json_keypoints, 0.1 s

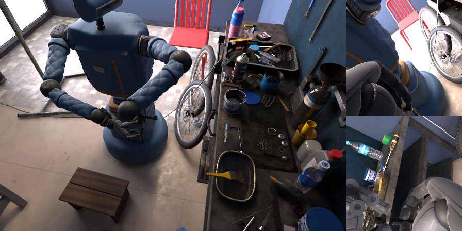R 504 311 84, -42 90 4, 81 40 -44, 0, tips 17 36 107, 24 52 109, 6 45 63, -14 43 56. L 506 308 129, 0 0 -100, 98 22 1, 12, tips 16 -32 123, 25 -62 124, 6 -61 124, -13 -40 66. Camera 1057 563 876, -63 -13 -76, -20 98 0
{"right": {"points": [555.2, 202.4, 80.0, 496.2, 307.0, 88.7, 512.3, 315.0, 79.9], "thumb": [17.1, 36.3, 107.4], "index": [24.4, 52.3, 108.6], "middle": [5.6, 45.0, 63.4], "ring": [-13.6, 43.0, 56.4]}, "left": {"points": [505.5, 307.2, 249.3, 521.8, 311.1, 129.4, 490.2, 304.0, 129.3], "thumb": [16.4, -32.4, 123.4], "index": [24.9, -62.0, 124.3], "middle": [5.6, -60.6, 124.3], "ring": [-13.1, -40.4, 66.5]}}

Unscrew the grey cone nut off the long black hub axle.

{"right": {"points": [555.3, 202.4, 80.7, 496.3, 307.0, 89.4, 512.5, 314.9, 80.6], "thumb": [22.5, 50.8, 101.9], "index": [23.4, 33.3, 89.6], "ring": [-13.5, 43.1, 56.4]}, "left": {"points": [505.3, 307.7, 249.8, 513.6, 313.6, 129.8, 498.2, 300.9, 129.8], "thumb": [18.4, -43.4, 120.4], "index": [24.9, -59.0, 123.3], "middle": [5.6, -55.6, 122.3], "ring": [-13.1, -40.4, 64.5]}}
